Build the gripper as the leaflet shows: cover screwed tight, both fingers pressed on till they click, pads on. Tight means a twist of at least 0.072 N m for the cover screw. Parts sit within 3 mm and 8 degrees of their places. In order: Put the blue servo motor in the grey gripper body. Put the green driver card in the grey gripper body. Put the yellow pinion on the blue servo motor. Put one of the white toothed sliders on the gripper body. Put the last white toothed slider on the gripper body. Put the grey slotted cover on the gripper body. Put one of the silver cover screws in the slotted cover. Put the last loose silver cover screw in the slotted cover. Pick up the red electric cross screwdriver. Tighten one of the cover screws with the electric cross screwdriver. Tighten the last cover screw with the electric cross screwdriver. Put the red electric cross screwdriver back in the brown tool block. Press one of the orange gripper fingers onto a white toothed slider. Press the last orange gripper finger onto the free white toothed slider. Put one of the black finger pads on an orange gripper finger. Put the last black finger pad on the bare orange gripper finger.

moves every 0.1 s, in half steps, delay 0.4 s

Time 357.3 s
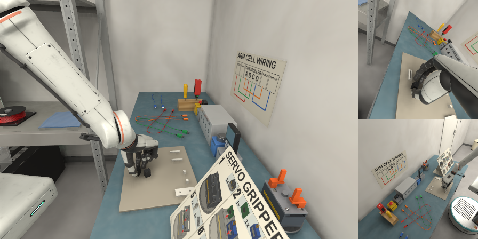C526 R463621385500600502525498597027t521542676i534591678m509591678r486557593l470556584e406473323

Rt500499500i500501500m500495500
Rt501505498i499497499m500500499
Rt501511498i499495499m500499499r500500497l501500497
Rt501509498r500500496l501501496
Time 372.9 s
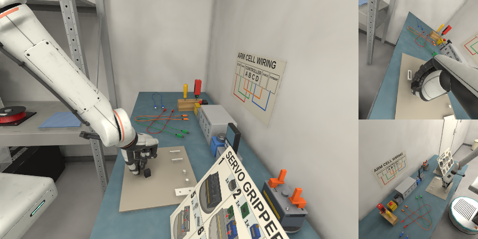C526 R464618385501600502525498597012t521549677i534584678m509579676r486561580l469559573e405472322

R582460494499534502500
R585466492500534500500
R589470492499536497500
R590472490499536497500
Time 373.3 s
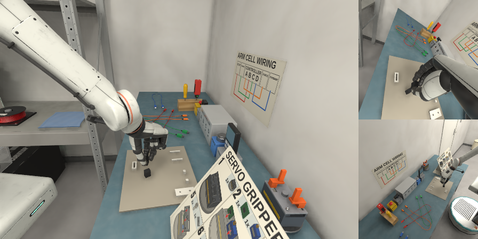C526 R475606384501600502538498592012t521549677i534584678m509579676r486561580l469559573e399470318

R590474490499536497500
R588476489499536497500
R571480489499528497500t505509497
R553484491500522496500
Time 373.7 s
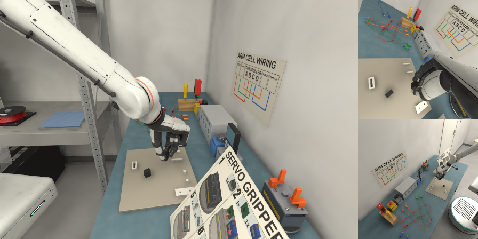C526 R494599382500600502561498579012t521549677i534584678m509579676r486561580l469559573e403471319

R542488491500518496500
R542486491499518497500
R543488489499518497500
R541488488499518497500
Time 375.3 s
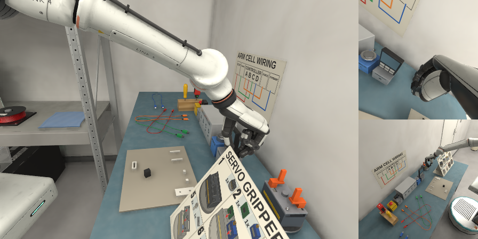C526 R553584369501600501600499509012t522548677i534584678m509579676r486561580l469559573e427485326

R571492468498522499500
R557500475498512499500
R537510482499504497500
R519518490499502497500
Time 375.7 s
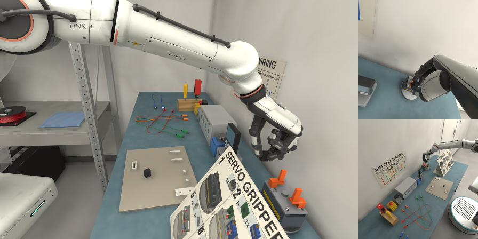C526 R572580361501600501599499484012t522548677i534584678m509579676r486561580l469559573e439496328

R506510496t502510498
hold
hold
hold
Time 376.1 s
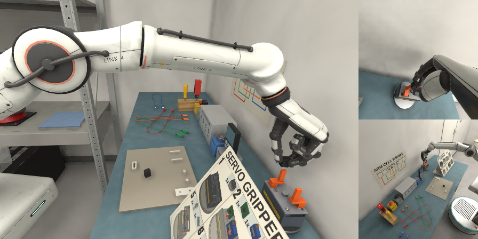C526 R583581356500600500597499475012t522548677i534584678m509579676r486561580l469559573e450511329

hold
hold
hold
R496498499
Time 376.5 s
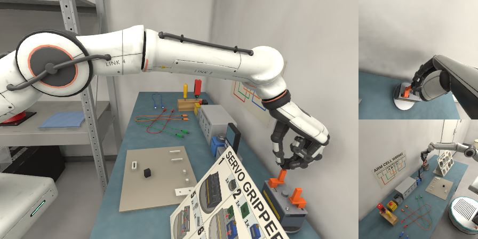C526 R584582356501600499597499475012t521548677i534584678m509579676r486561580l469559573e450513329

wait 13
Rt504510497
hold
hold
hold
hold
hold
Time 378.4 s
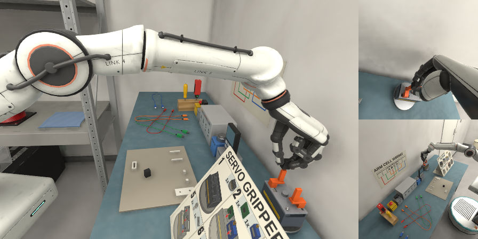C526 R584582356501600499597499475012t521548677i534585679m509579676r486561580l469559573e450512329

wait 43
R497498497501498498500
R495500496501496496500
R495502496502494494500
R496502499502496494500
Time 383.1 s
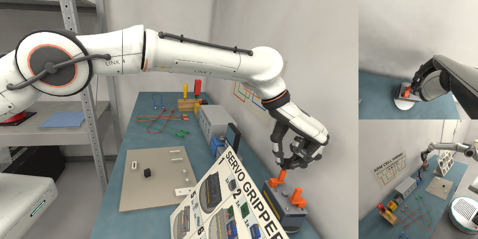C526 R584582356501600499597499475012t522548677i534585679m509579676r486561580l469559573e450512329

R496500499
R496502499
R499502497
R499504497
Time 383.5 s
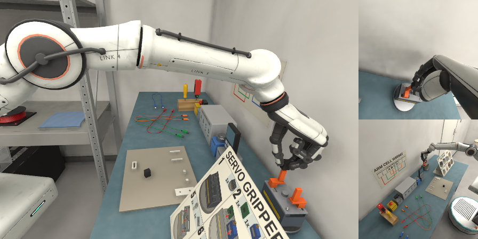C526 R584583356504600500598496478012t522548677i534585679m509579676r486561580l469559573e449509328

R497510497
R496514499
R498518499
R498518499
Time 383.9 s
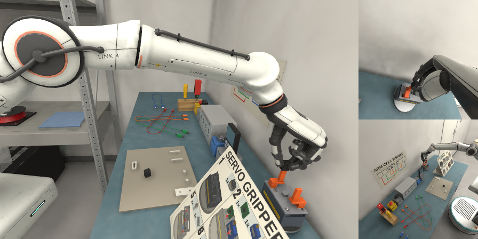C526 R584584356505600501598495478012t522548677i534585679m509579676r486561580l469559573e448508328

R497518497
R497514497
R497508497
hold
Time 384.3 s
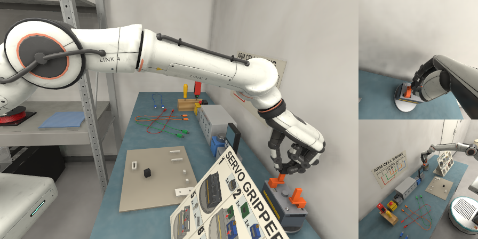C526 R584588356505600501598495478012t522548677i534585679m509579676r486561580l469559573e448509328

hold
hold
hold
hold
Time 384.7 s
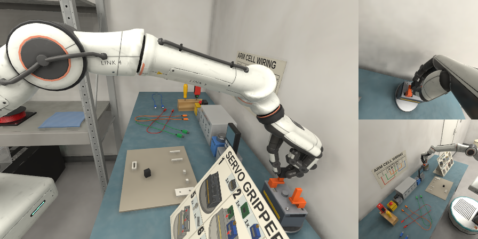C526 R583591356505600501598495478012t522548677i534585679m509579676r486561580l469559573e449510328

hold
hold
hold
hold
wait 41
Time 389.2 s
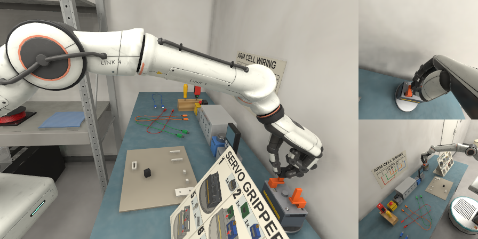C526 R583591356505600501597495478012t522548677i534585679m509579676r486561580l469559573e449510328

hold
hold
R498500499
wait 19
Rt503508498i498491497
Rt502504499i499496499
Rt500499500i500501500
Ri500501500m500501500
Rt500498500i500502500m500502500
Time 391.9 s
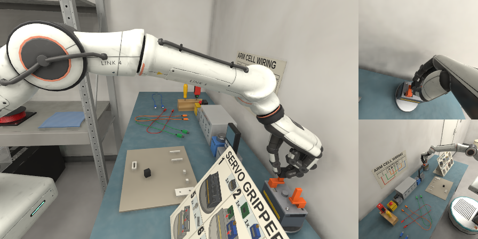C526 R584591356505600501597495478012t522549677i534585679m509579676r486561580l469559573e449510329

Rt500498500i500502500m500503500
Rt500496500i500504500m500505500
Rt500492500i500508500m500511501r500497504l500499502
Rm500511502r500496506l501497508
Rt500496500i499504500r500497509l500498505
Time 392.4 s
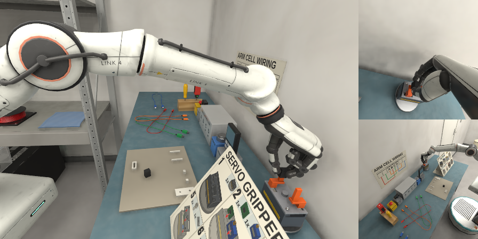C526 R584591356505600501597495478015t521547677i535587679m509580676r486561580l469559573e449510329

Rm500504501r500499506
Ri499499499l500500502
Rr500500503
Rr500500503
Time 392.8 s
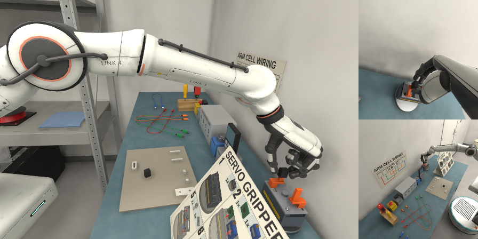C526 R584591356505600501597495478031t521540677i534594679m509590677r486558583l469557575e449510329

Rr500500503l501500502
Rr500500503l501500502
Rl501500502
Rl500500502
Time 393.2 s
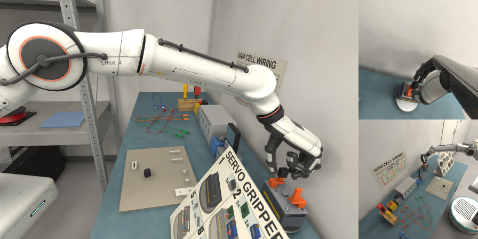C526 R584591356505600501597495478034t521539677i533594678m509594678r486557590l469556580e449510329

R497496497l500500502
R497484497l500499502
R496468499l501499501
R485454505
R470450516
R447462531503506499500
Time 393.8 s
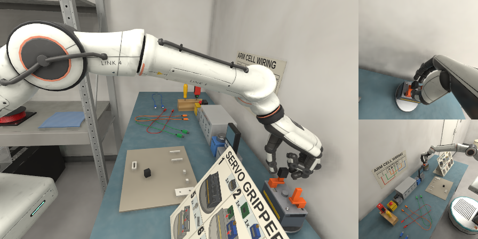C526 R584591356505600501597495478034t521539677i533594678m509594678r486557594l469556583e449510328

R427486542507512498500
R415506548509516499500
R412514549509518499500
R412520549511520500500
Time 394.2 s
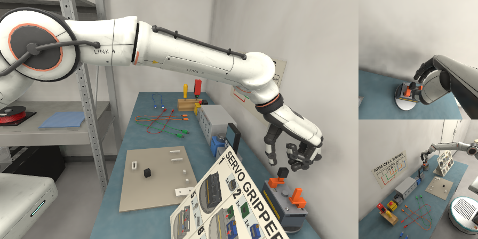C526 R579581359505600501597495478034t521539677i533594678m509594678r486557594l470555584e443502329

R415522546511520500500
R412524543509520499500
R409524540509520499500
R404526536511520500500
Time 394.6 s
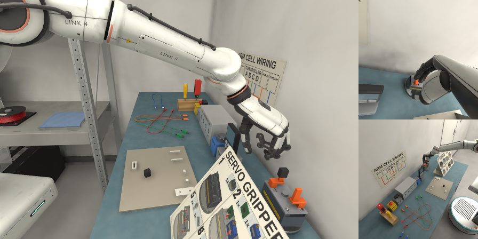C526 R564582369508599507594495467034t521539677i533594678m509594678r486557594l470555584e434492331

R403526528510518497500
R403526522510518497500
R401526517510520497500
R401526511510520497500
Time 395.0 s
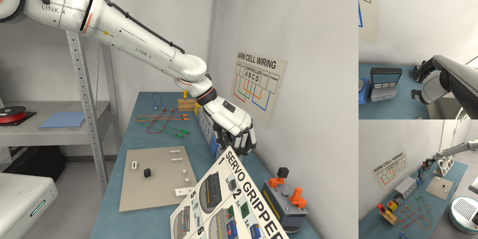C526 R545587379512598513588496453034t521539677i533594678m509594678r486557594l470555584e423485334

R399526505510518497500
R397526498508518497500
R399526495508520497500
R400526491508520497500
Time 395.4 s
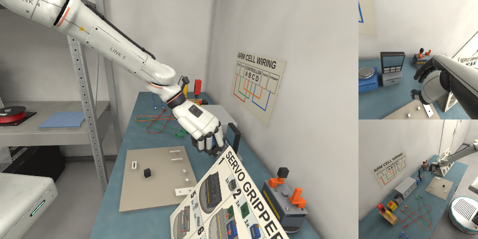C526 R524593385518597519580497440034t521539677i533594678m509594678r486557594l470555584e413479335

R399528488508518497500
R404530488508518497500
R406534489508518497500
R419534492505512498500
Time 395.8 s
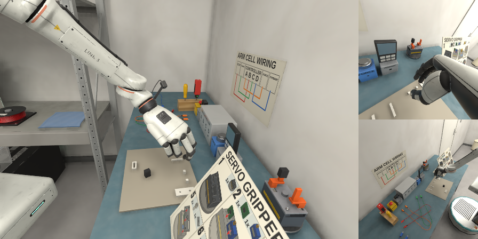C526 R503599386525594522570498428034t521539677i533594678m509594678r486557594l470555584e403475335

R435534492503506499500
R457532494
R476530495499502502500
R492520499
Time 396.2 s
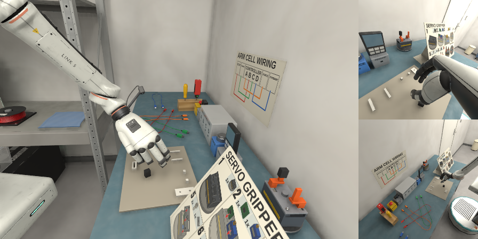C526 R482605384533591524559500419034t521539677i533594678m509594678r486557594l470555584e396473335

R499508497
R499502497
hold
hold
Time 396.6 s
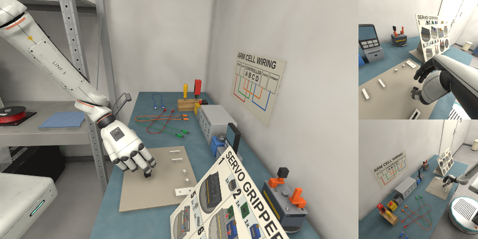C526 R472612383535591524556500417034t521539677i533594678m509594678r486557594l470555584e394474339

hold
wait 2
R501500498
hold
hold
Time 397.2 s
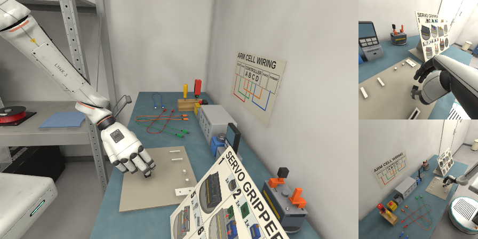C526 R472613383535591523556500417034t521539677i533594678m509594678r486557594l470555584e395474339

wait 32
R501516496t500503500i500498500m500497500
R501534496502500501500t500503499i501500500m500499499
R501538496t501507499i500498500m500497499r500500498l500501498
R501530498t500501500i500501500m501500500r499500500l500501500
R499516497t500503500i500499500m500498500r500500499
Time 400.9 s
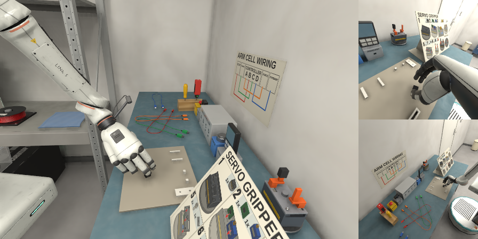C526 R472613383535591523556500417034t521539677i533594678m509594678r486557594l470555584e395474340

R499504497t500498500i500499500r500500501l500499501
Rt500502500m500499500
Rt500498500i500498500
hold
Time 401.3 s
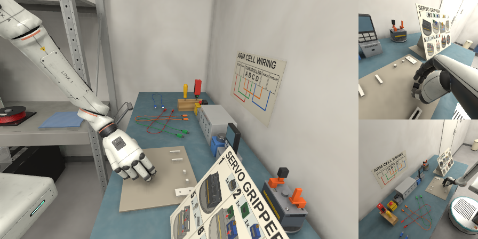C526 R472621382534591524556501417027t522544676i534593678m509592677r486557593l470556583e398477344

Rt500501500i500498500m500498500
Rt500504500i500496500m500496500
Ri500496500m500496500
Rt500504500i500496500m500496500
Rt500503500i500496500m500496500
Rt500503500i500496500m500496500
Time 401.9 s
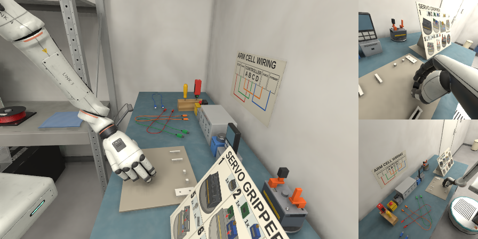C526 R472621382534591524556501417023t522544676i534589678m509589678r486557593l469555584e399478345

Rt500503500i500495500m500495500
Rt500499500i500495500m500495500
Rt500503499i500499499m500499499
Rt500509497i499498498m500498498r500500497l501501498
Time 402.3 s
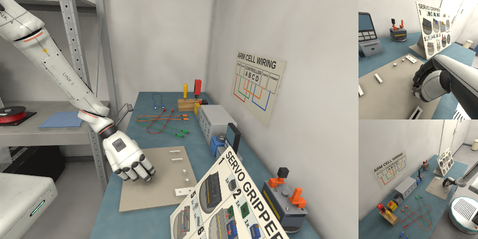C526 R472621382534591524556501417015t522548676i534585678m509585678r486557593l469555584e399478345

Rt501515495i499497498m499497497r500500496l501501496
Rt501514496i499495499m499495498r500500496l502501496
Rt501512497r500500496l501501496
Ri499494498r500500496l501501497
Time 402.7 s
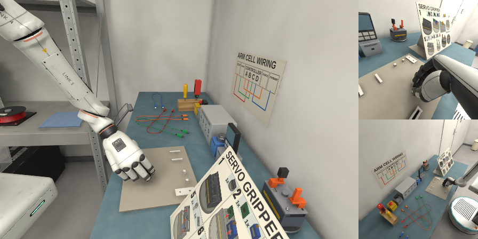C526 R472621382534591524556501417013t522547677i534582678m509582678r486557593l469555584e399477345

Rr500501496l500501497
Rr500501496l500501497
hold
Rr499501496l500501497
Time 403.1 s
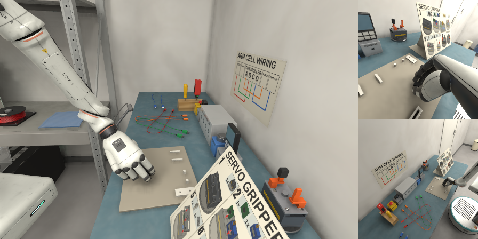C526 R472621382534591524556501417011t522550676i534583678m509583678r486557588l470557579e399478345

hold
Rr499501497l500501497
Rr500502498
hold
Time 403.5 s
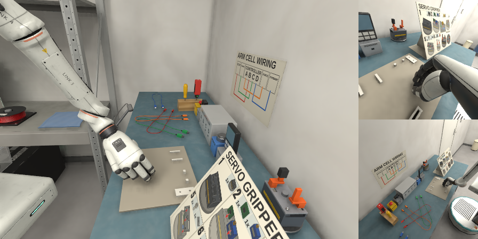C526 R472621382534591524556501417011t522550676i534583678m509583678r486558583l470558575e399478345

hold
Rr500502499
hold
hold
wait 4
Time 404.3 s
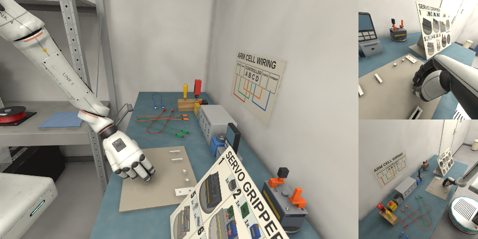C526 R472621382534591524556501417011t522550676i534583678m509583678r486561580l469559572e399478345

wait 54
Rt500511497i498493498m500494497
hold
hold
hold
hold
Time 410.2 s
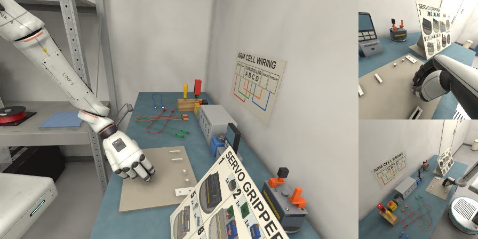C526 R472621382534591524556501417011t522550676i534583678m509583678r486561580l469559572e399478345

hold
hold
hold
hold
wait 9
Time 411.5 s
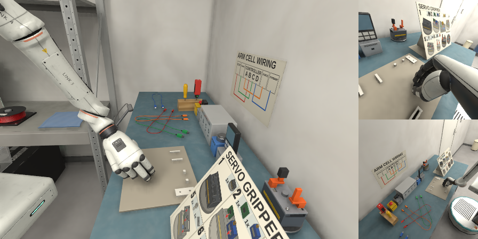C526 R472621382534591524556501417011t521550676i533582678m509582677r486561580l469559572e399478345

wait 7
R507482498
R518464498
R542458497500502500500
R565460498500506500500
R584462499500510500500
R593460498498512499500
R598462498498514499500
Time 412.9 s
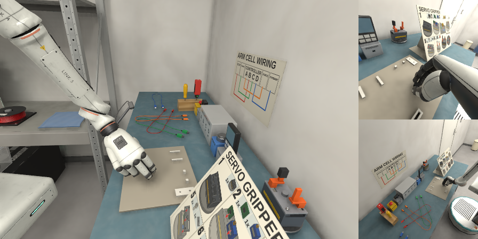C526 R475617382534591524556501417011t521550676i533582678m509582677r486561580l469559572e398476341

R597466499499514497500
R600468498499514497500
R600468498501514498500
R600468496501514498500
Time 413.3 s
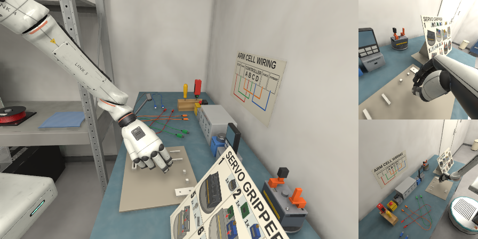C526 R492609382535591521550501414011t521550676i533582678m509582677r486561580l469559572e403477340

R601468495500514496500
R598468491500514496500
R593468487499514497500
R592468480499514497500
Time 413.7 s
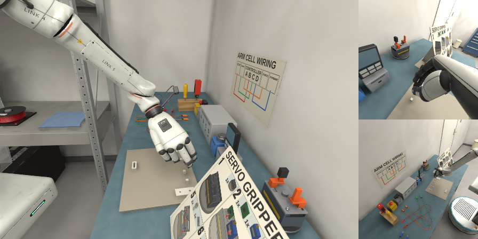C526 R514602382537591517541501409011t521550676i533582678m509582677r486561580l469559572e413482343

R595468473500514496500
R590468462500512496500
R587466454501512496500
R579466445501514498500i499494498m500495498
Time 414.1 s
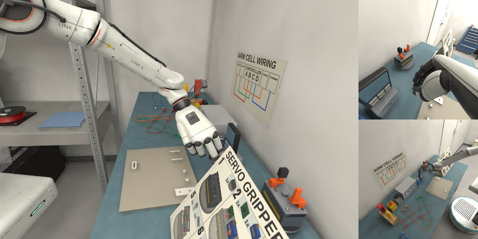C526 R536596380538592512531500405011t521550676i533582678m509582677r486561580l469559572e424491345

R575466435499514497500
R568470426499514497500
R559472420500514496500
R554476416500512496500
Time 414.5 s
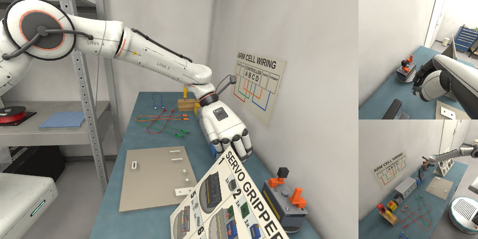C526 R557589372540591508521499402011t521550676i533582678m509582677r486561580l469559572e436502345

R549482418499510497500
R543490429501508498500
R535498443
R523510464499502497500
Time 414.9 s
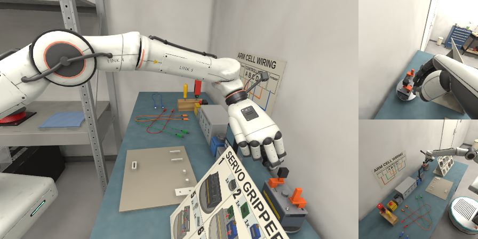C526 R572583357541591503510499401011t521550676i533582678m509582677r486561580l469559572e446513342

R510516480
R503512493
R500500496
hold
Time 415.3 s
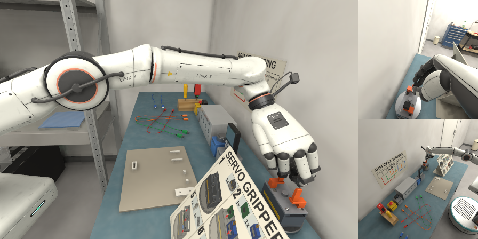C526 R582581341541591501505499400011t521550676i533582678m509582677r486561580l469559572e453523336

hold
hold
hold
R496498499
